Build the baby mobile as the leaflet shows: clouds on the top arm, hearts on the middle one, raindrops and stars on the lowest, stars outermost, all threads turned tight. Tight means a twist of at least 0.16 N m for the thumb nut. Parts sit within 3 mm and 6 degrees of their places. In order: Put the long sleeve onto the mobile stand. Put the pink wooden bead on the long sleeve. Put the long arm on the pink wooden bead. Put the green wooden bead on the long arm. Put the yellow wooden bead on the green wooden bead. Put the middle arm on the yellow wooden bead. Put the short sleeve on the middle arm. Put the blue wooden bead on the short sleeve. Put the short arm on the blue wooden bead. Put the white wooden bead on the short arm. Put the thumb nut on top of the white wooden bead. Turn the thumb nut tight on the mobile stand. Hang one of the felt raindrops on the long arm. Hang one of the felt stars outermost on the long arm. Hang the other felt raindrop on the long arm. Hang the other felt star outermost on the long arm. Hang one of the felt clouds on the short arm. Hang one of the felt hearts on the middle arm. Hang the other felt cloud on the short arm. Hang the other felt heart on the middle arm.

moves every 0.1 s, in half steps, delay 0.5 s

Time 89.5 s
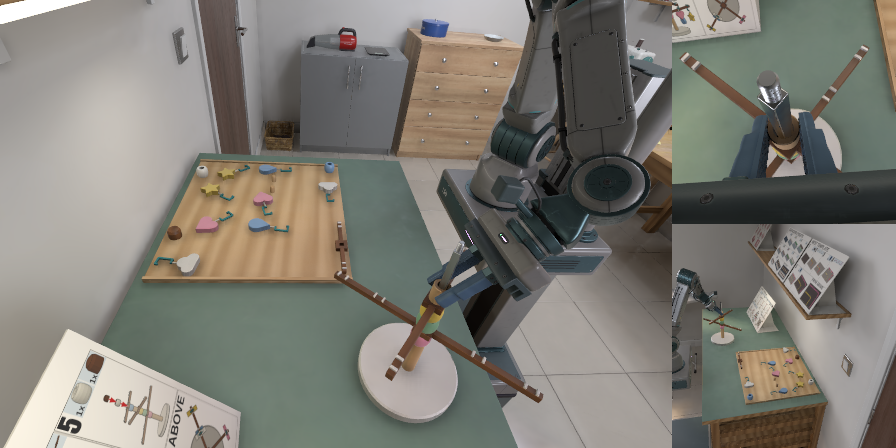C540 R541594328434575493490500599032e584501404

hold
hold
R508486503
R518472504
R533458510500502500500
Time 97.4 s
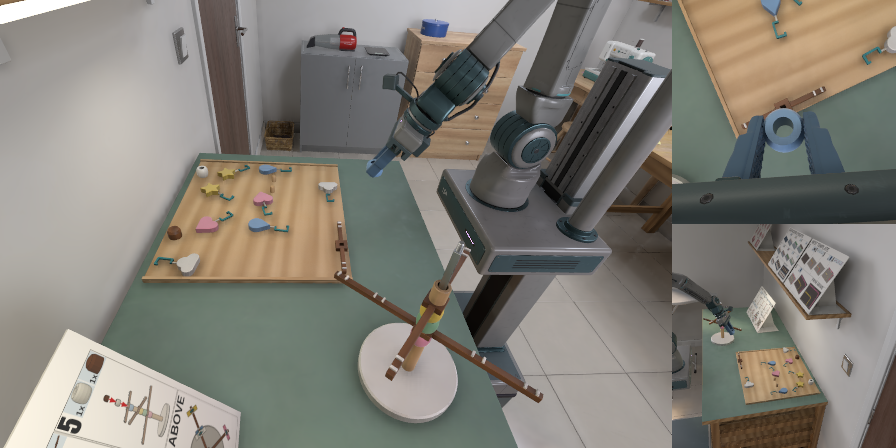C540 R526588398450586511523501597030e615487435

R527442371500464514500
R528444373499466516500
R528464378499474513500
R527488388500480511500
R518508417500488506500
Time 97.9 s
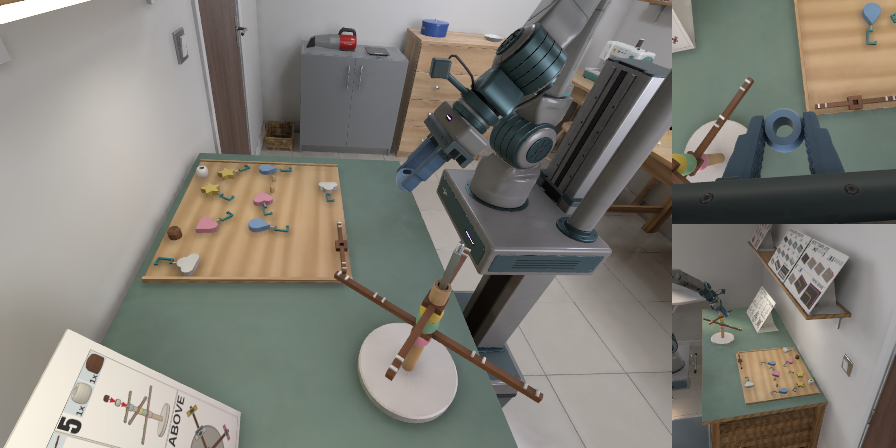C540 R534573364443582492490503599030e614487432

R511514449
R506510480
R501504496
hold
hold
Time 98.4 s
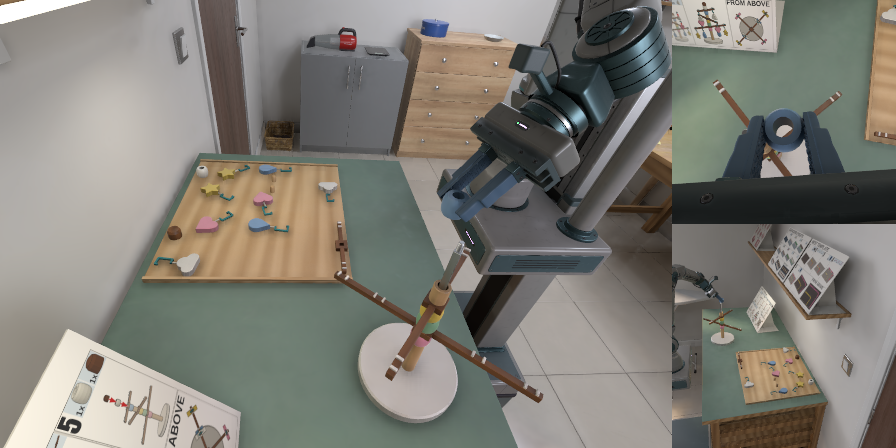C540 R541564332438575477465500594030e601490423

hold
hold
hold
R500500503
hold
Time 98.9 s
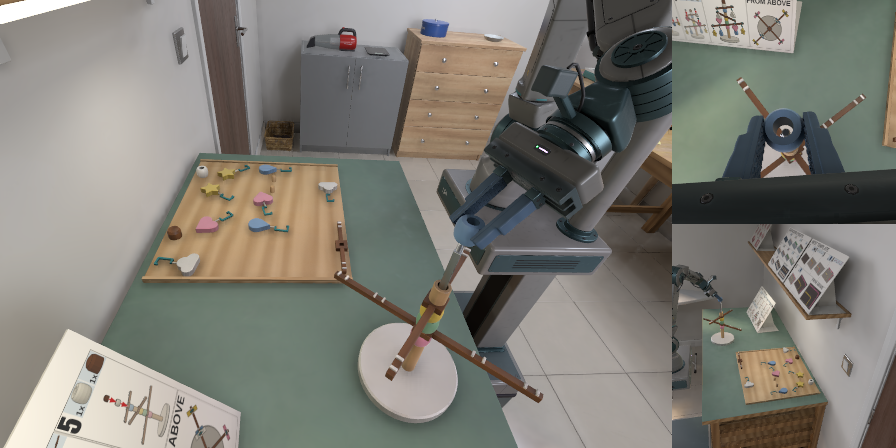C540 R542566327438575477465500594030e599491421

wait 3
R499504499
R499508499
R496510499
R497510500
R500512500
R500512500
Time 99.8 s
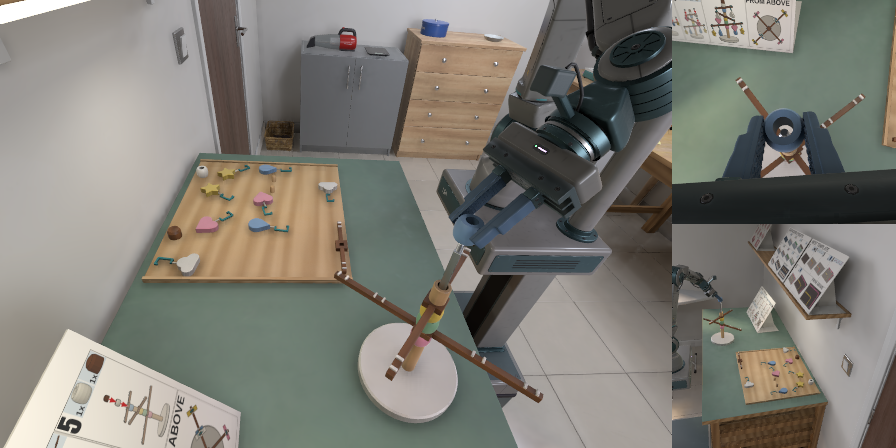C540 R542566328438575477465500594030e599491421

R500510500
R500510500
R500510500
R500510500
R500508500
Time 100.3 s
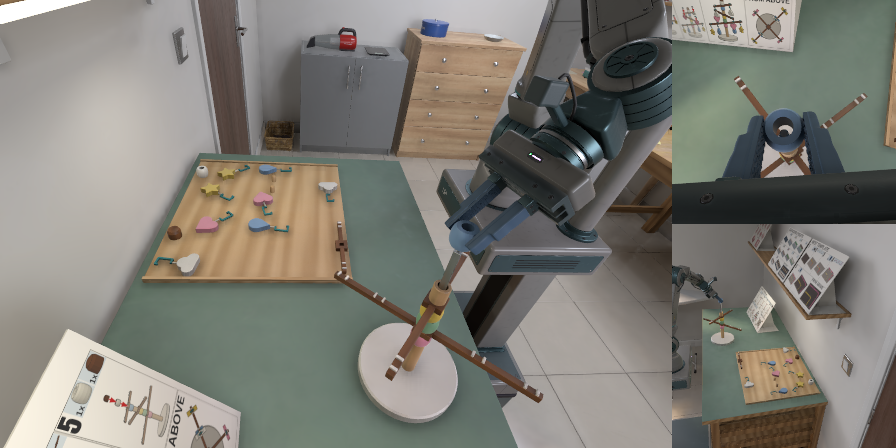C540 R541569327438575477465500594030e598491420

R500506500
hold
hold
hold
R500512503
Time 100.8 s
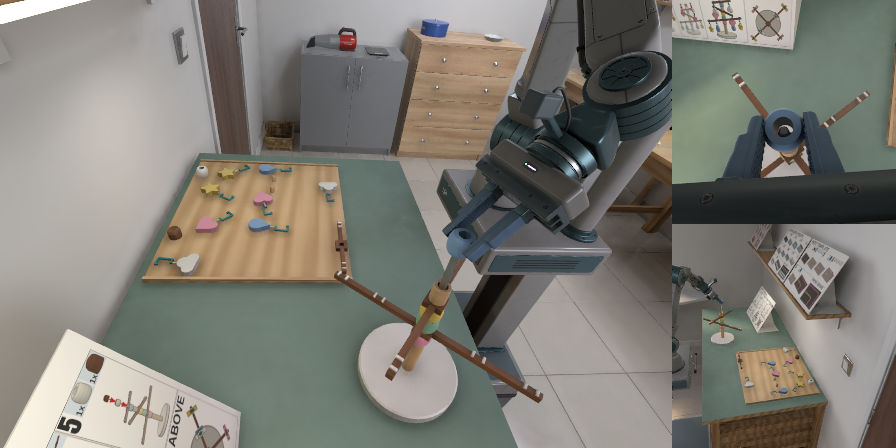C540 R541571327438575477465500594030e597492419

R499530501
R500554500e473510484
R500566500
R500560500
R500540500
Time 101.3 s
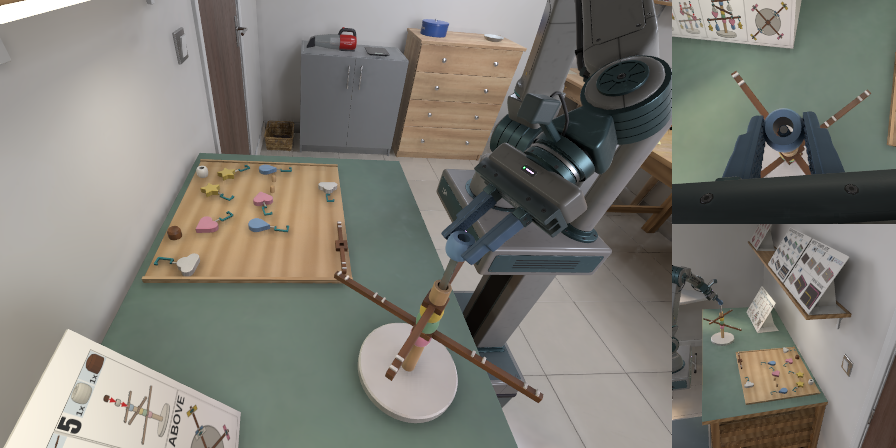C540 R541573327438575477465500594030e596492419

R500520500
R499506501500500500514
hold
hold
hold
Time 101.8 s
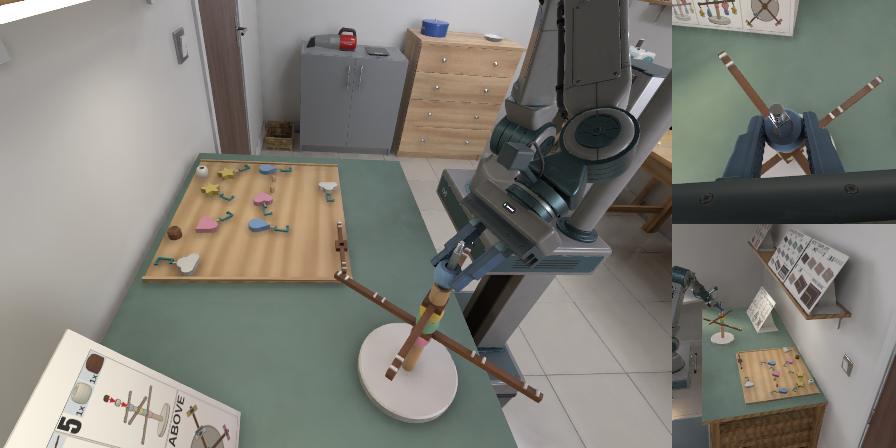C540 R541587327438575477465500594030e590495414

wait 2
R508488503
R518474507
R530460516
R535456524500504497500
R532476535499514490500
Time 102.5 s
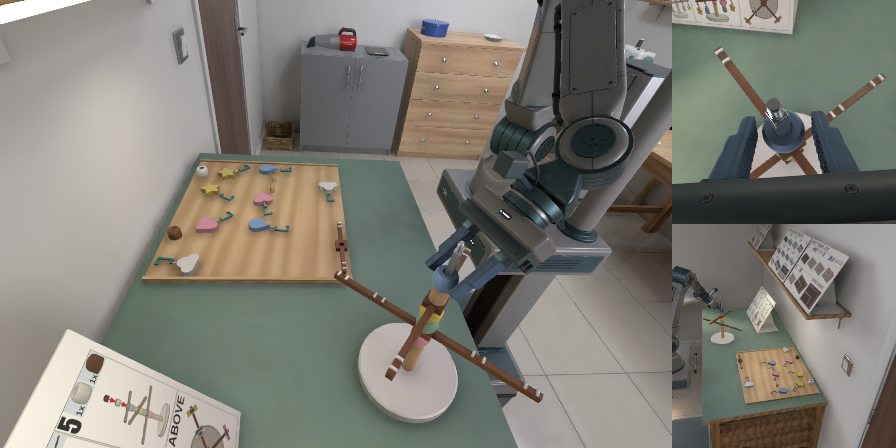C540 R541588327438575477465500594044e590495414

R524506550497526483500
R511536574497542477500
R503554596497558472497
R489564607497572472500
R474570610501580473500
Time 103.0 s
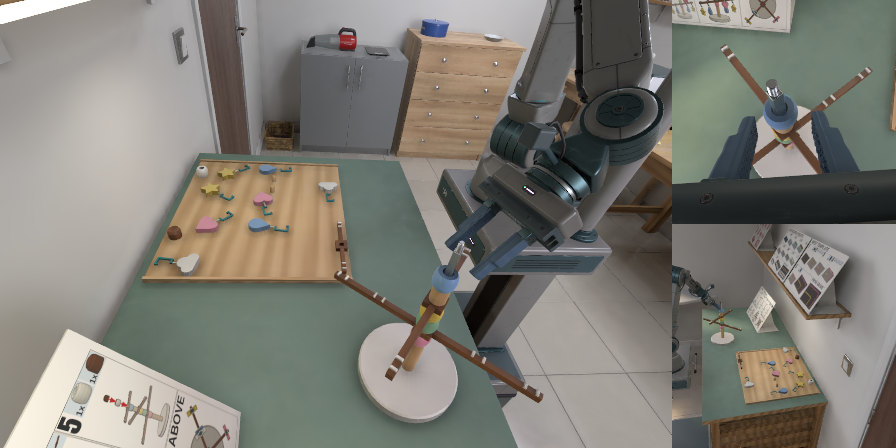C540 R548580332439577479469502595044e599491420

R460574605504580479500
R450572600508580486500
R442570595513580493500
R435568588517578497500
R428568583517574503500
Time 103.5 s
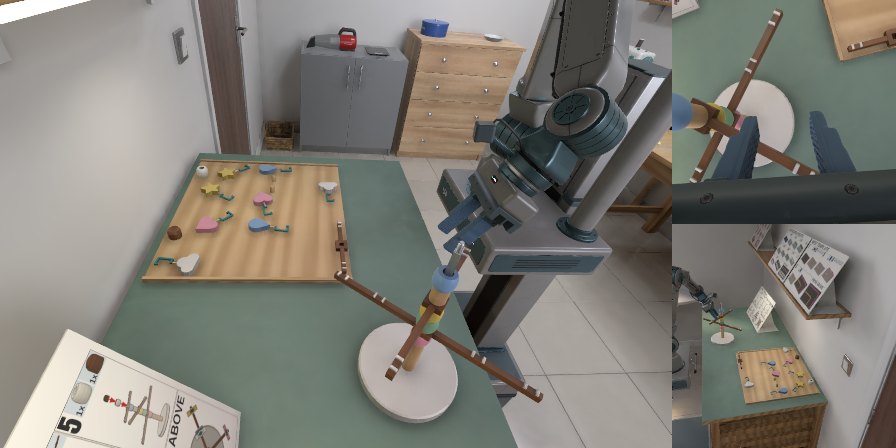C540 R548593357455589507525505597041e597491422

R425566581520570509500
R425564578524566513500
R426566571524562516500
R439574558521546516500
R458578542517530511500
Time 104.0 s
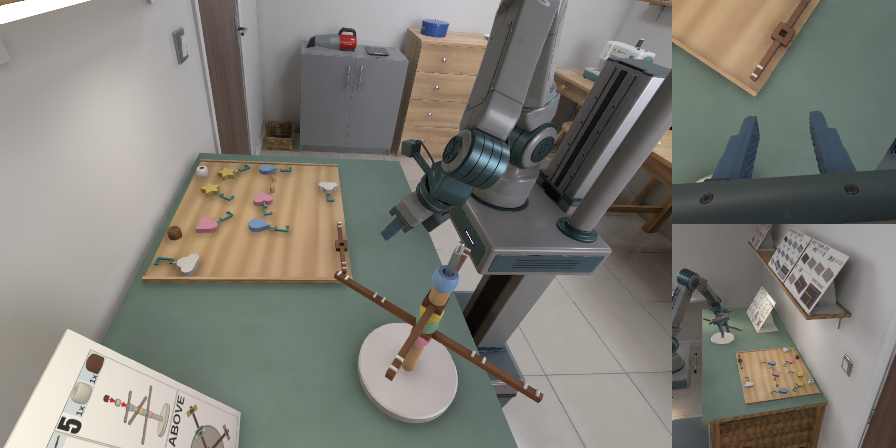C540 R534610380476589539579494561041e581498416

R477562525508516506500
R492542511503506503500
R500518506
R500506500
hold
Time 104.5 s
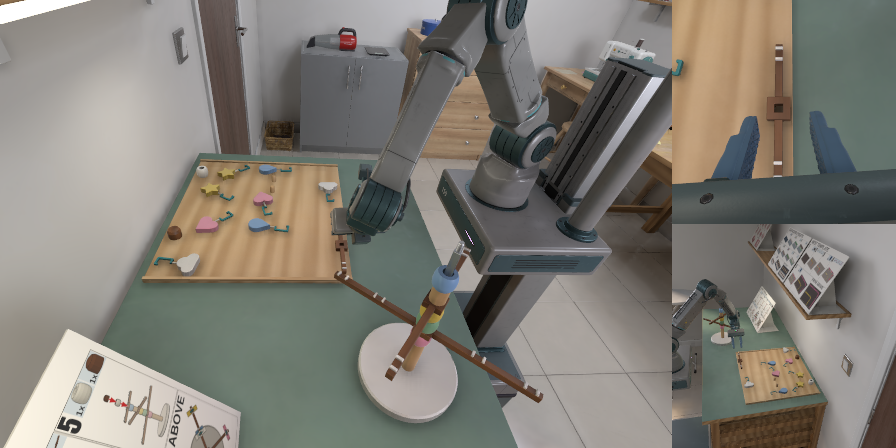C540 R515631399495576565600499508041e556520404

R500500500
R501502501
R500510508
R499522516
R499536524
R499544530
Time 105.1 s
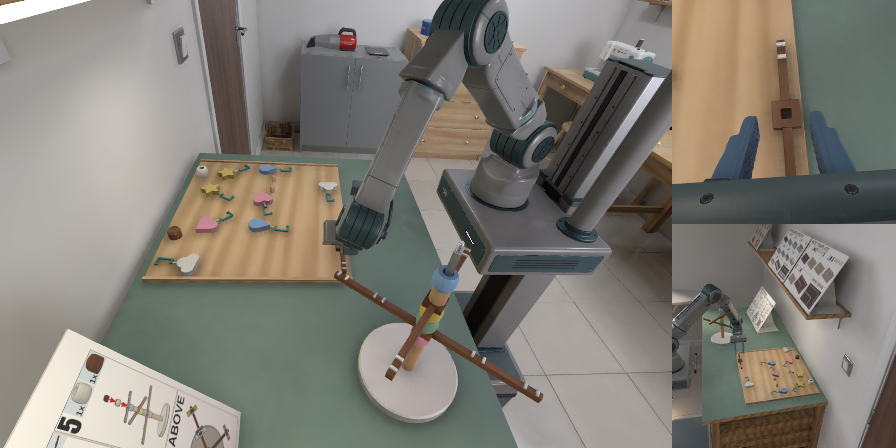C540 R514637401496575566600500506041e553524403

R500536525
R500524517
R500512508
hold
hold
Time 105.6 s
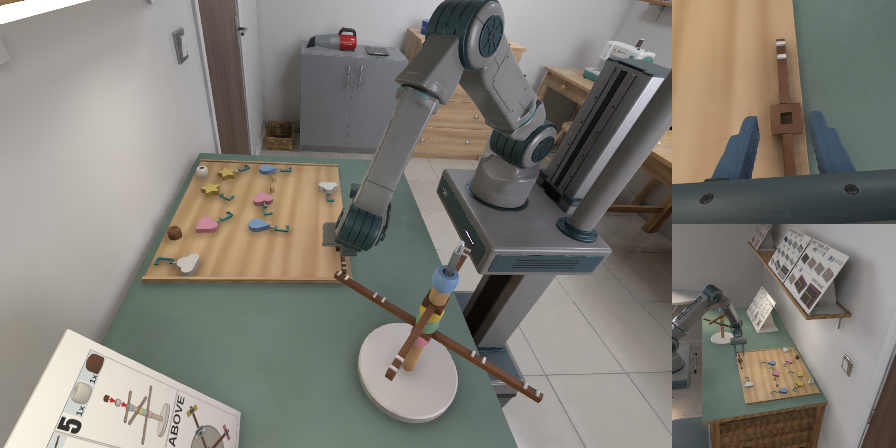C540 R514643405496575566600500506041e550527403

R500498500500500500460
hold
R500500500
hold
hold
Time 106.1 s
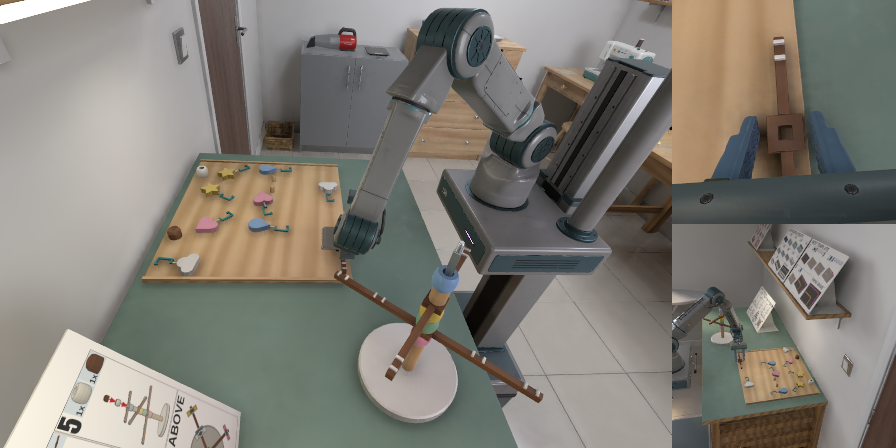C540 R514647408496575566600500506041e549529403

hold
R500484500
R501464499
R503434497499498501500
R504406490497494500500
R511390472496486499500
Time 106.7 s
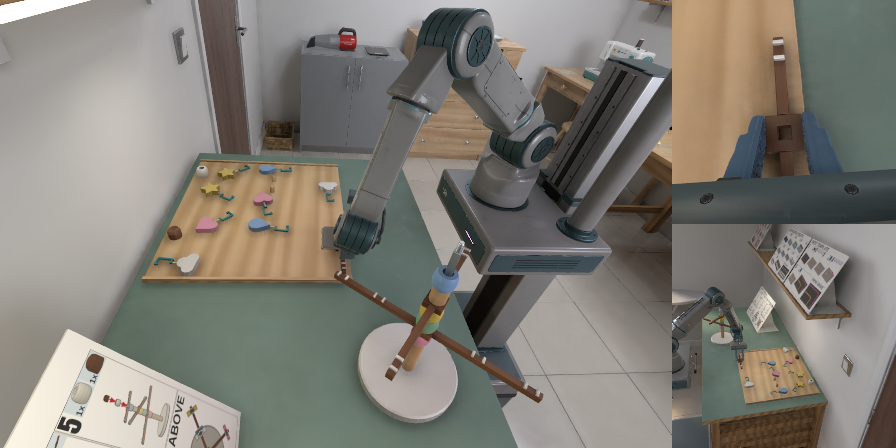C540 R514647408496575566600500506029e549529403

R517388455496478499500
R521392439496472499500e564442521
R526394429497470497500
R527400422497470497500
R530404417496468499500
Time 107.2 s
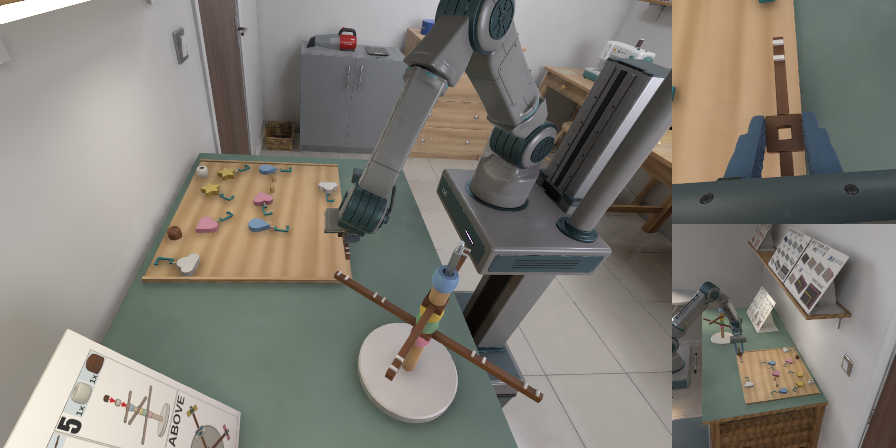C540 R515628405493576564599500511029e558515408

R531408412497468500500
R533412411499468501500
R531416407501468501500
R533418405501468501500
R535420402503470503500
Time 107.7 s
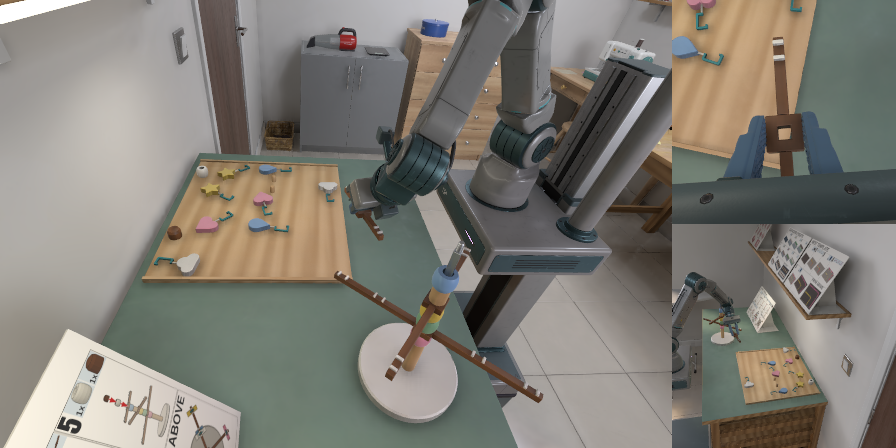C540 R521603388479579558594499535029e572504411

R537422401504470504500
R535426400504470504500
R535436400504472504500
R535460405504478504500
R534488412503484503500
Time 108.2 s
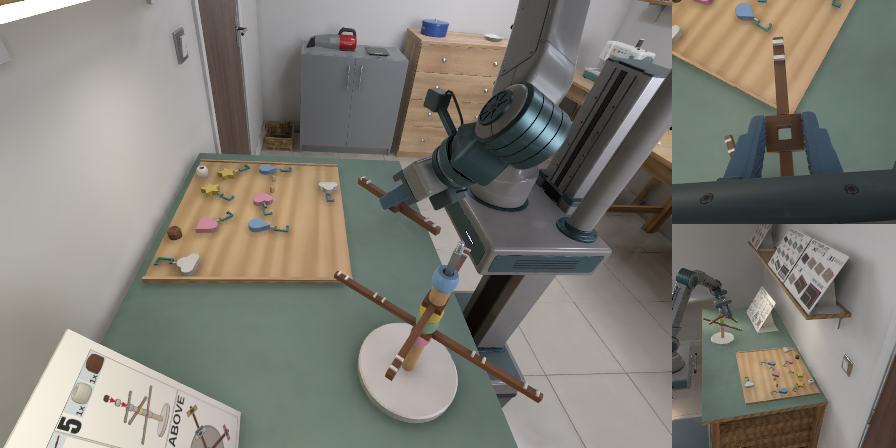C540 R530577360460578548577500563029e585499408

R524508434501490501500
R514514460
R506510483
hold
hold
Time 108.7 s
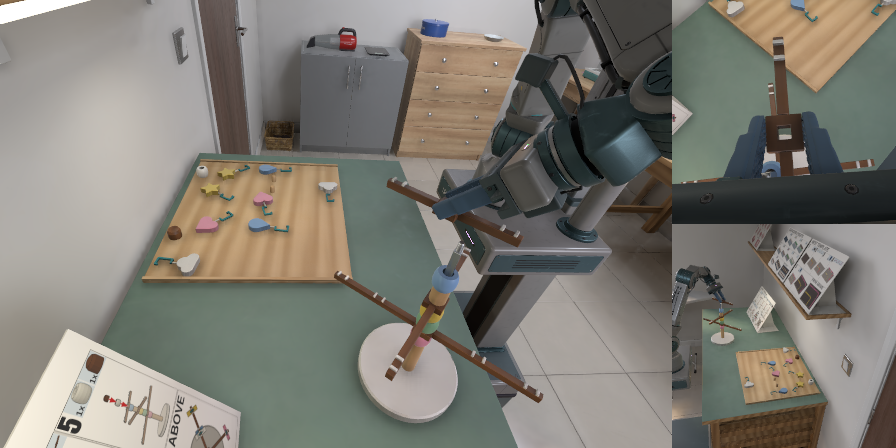C540 R540564334448575540561500579029e587504396

hold
R499502501
R499506501
R497510503
R499512501
R500510500
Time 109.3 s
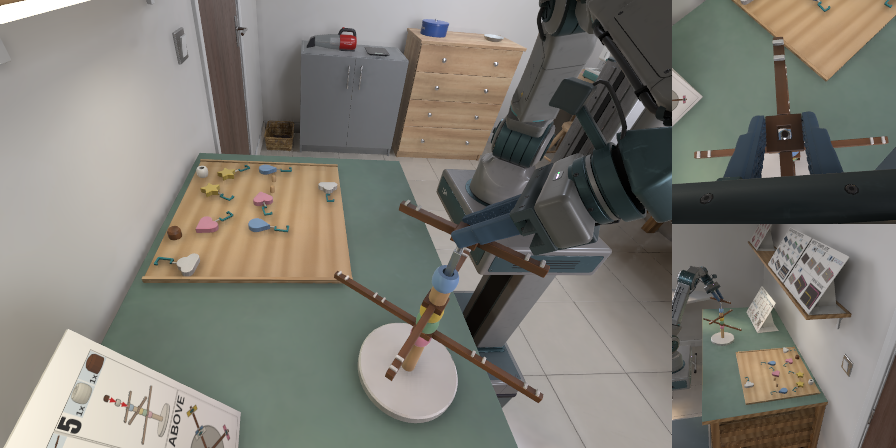C540 R542566329447575540560500580029e586507391

R500510500
R500510500
R499510501
R500510500
R501510501
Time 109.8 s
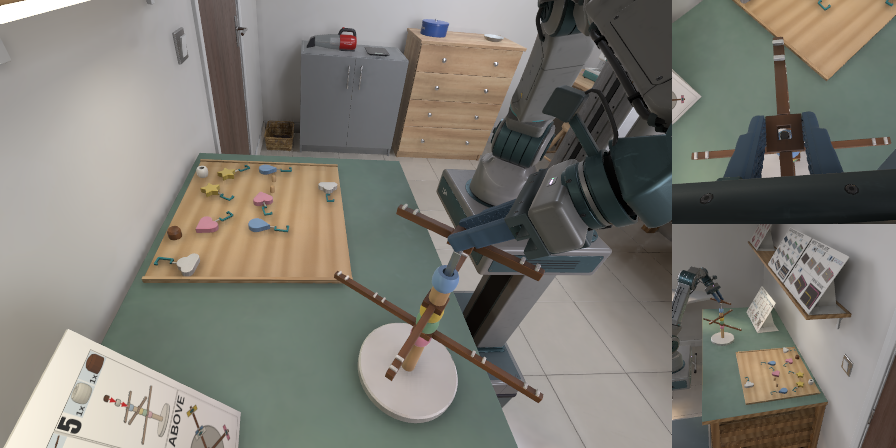C540 R541569329447575540560500580029e586507391

R501510501
R500506500
R500504500
hold
hold
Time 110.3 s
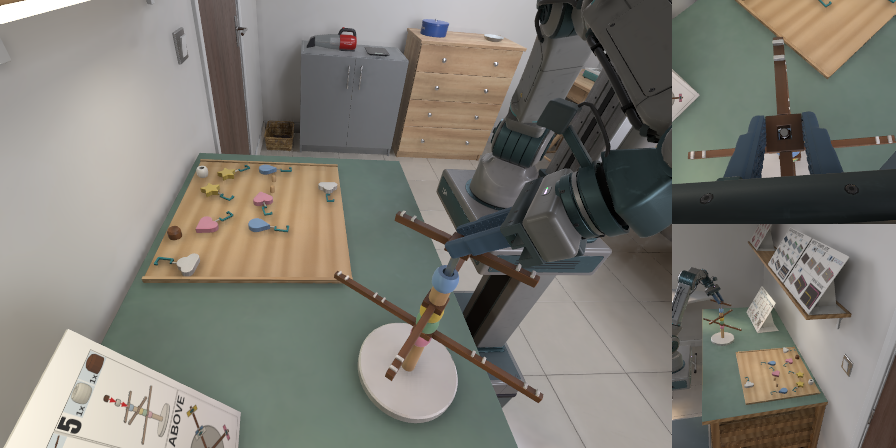C540 R541571329447575540560500580029e585508391

hold
R499516501
R499534501
R500542500
R500538500
R500522500
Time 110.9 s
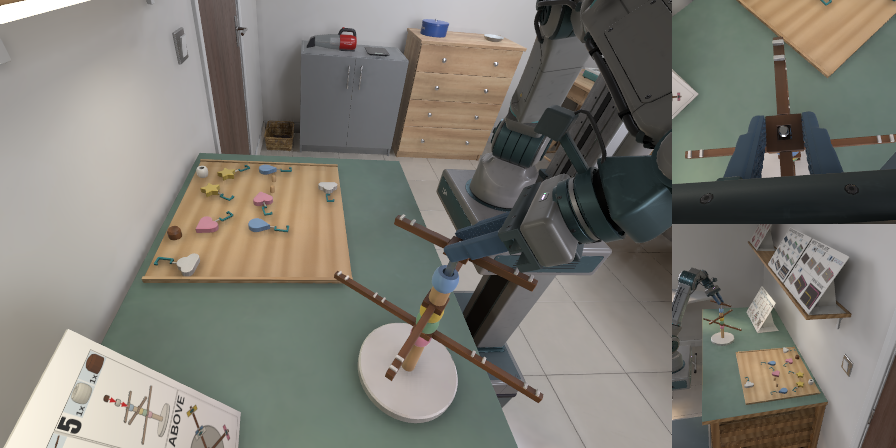C540 R541572329447575540560500580029e585508391

R499508501499500501513
hold
R501498501500500500500
hold
hold
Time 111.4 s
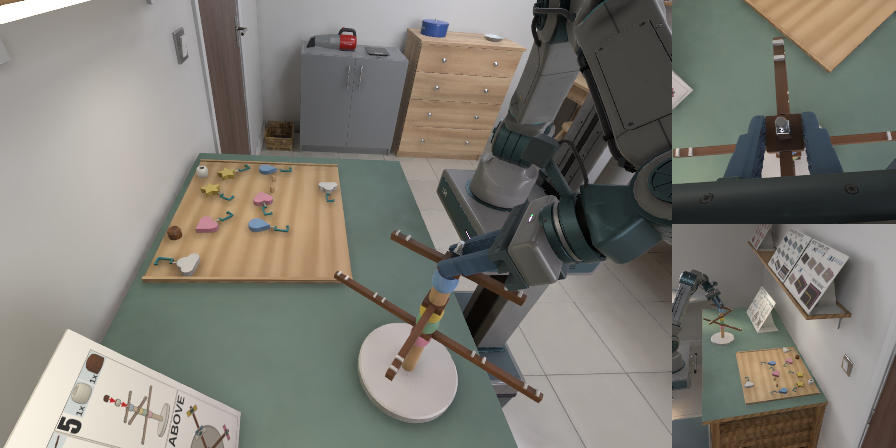C540 R541580329447575540560500580029e584509389

R500500500
hold
hold
R508486494
R516470490
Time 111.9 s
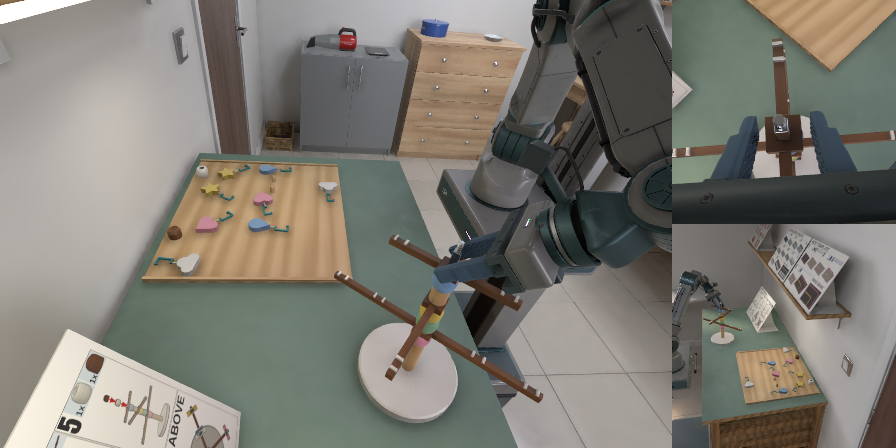C540 R541581329447575539560500580042e584510389

R518458487
R511456492
R482472513
R449492537500498500500
R417504561500496500500
R397510575500496500500
R388512581500496500500
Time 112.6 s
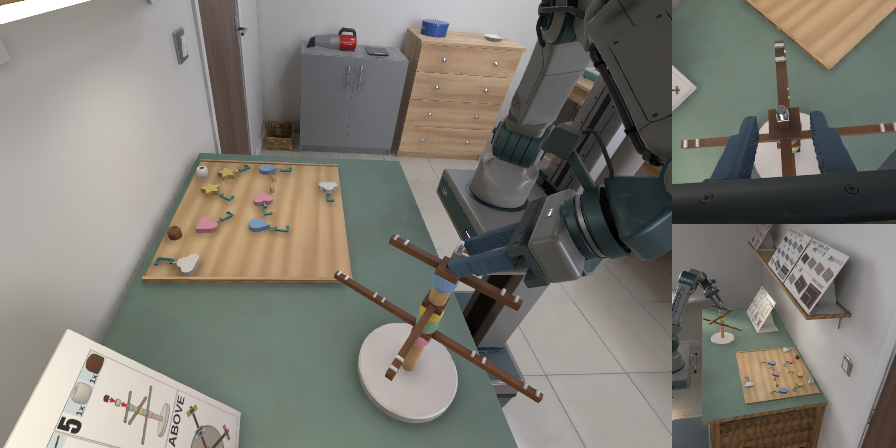C540 R544575327447575539560500580042e585509389

R385512581500496500500
R387512582500496500500
R388514583500496500500e466496545
R391516583500496500500
R394520586499496501500
